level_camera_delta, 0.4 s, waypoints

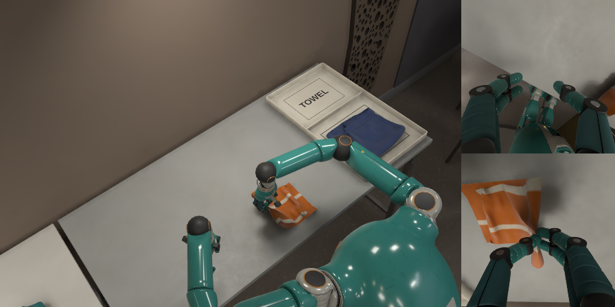R 31 1450 934, -1 100 9, -82 5 -57, 0, tips 0 -4 143, 12 6 145, -12 6 145. L -160 1407 698, 8 99 6, 35 -8 93, 49, tips 0 34 145, 12 -33 147, -12 -33 147. Base. Camera 2367, -6 77 63, 100 7 0

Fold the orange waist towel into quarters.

R504493503500500500500t500514493i500487494m500487494 L500500500500500500501t500500500i500499500m500500500 B500500500
